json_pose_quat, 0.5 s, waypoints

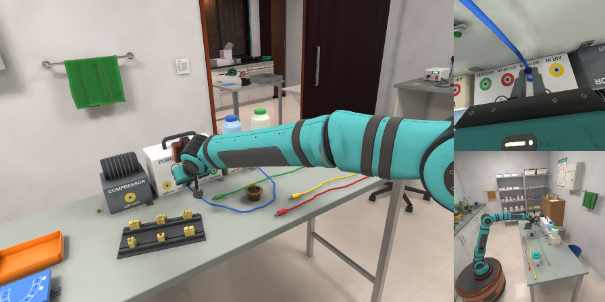R 844 493 53, 67 19 -72, -27 96 0, 13. Camera 37 513 496, 90 -19 -39, -24 -97 -8
{"arm": {"position": [0.844, 0.493, 0.053], "rotation": [0.373, -0.124, 0.918, 0.052], "gripper": 0.013}}

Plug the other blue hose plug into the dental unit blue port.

{"arm": {"position": [0.862, 0.498, 0.051], "gripper": 0.000}}
